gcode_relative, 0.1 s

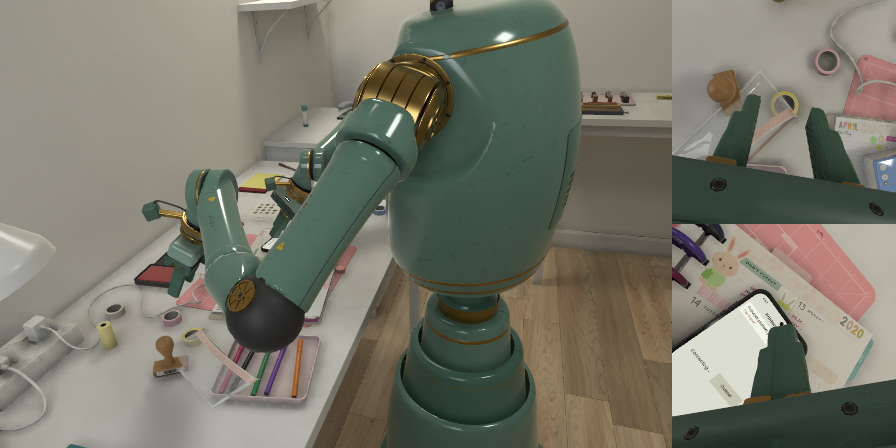R 503 -68 787, 50 24 -83, 82 -45 36, 0. L 461 312 891, 47 9 -88, 18 -98 0, 39. Base. Camera -140 864 1382, 40 -79 -46, -91 -41 -7

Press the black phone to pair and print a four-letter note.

T1 G91 G1 X-9.4 Y-2.5 Z2.3 A0.0 B0.0 C0.0 S0.2
